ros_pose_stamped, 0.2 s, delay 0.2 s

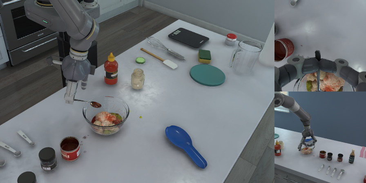R 401 518 145, 22 -6 -97, -79 -59 -14, 0, tips 0 -14 158, 30 100 174, 0 7 159, -30 105 172. Camera 908 1151 831, -64 -44 -63, -60 79 7
pose: {position: {x: 0.4014, y: 0.5184, z: 0.1449}, orientation: {x: -0.886, y: 0.450, z: -0.113, w: 0.022}}
gripper: {position: 0.0000}
thumb: {thumb_x: 0.0000, thumb_y: -0.0140, thumb_z: 0.1577}
index: {index_x: 0.0303, index_y: 0.1003, index_z: 0.1735}
middle: {middle_x: 0.0000, middle_y: 0.0070, middle_z: 0.1594}
ring: {ring_x: -0.0303, ring_y: 0.1046, ring_z: 0.1724}

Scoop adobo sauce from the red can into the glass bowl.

pose: {position: {x: 0.3781, y: 0.5382, z: 0.1686}, orientation: {x: -0.852, y: 0.377, z: -0.361, w: -0.027}}
gripper: {position: 0.0001}
thumb: {thumb_x: 0.0000, thumb_y: -0.0116, thumb_z: 0.1564}
index: {index_x: 0.0303, index_y: 0.0996, index_z: 0.1743}
middle: {middle_x: 0.0000, middle_y: 0.0029, middle_z: 0.1570}
ring: {ring_x: -0.0303, ring_y: 0.1106, ring_z: 0.1680}
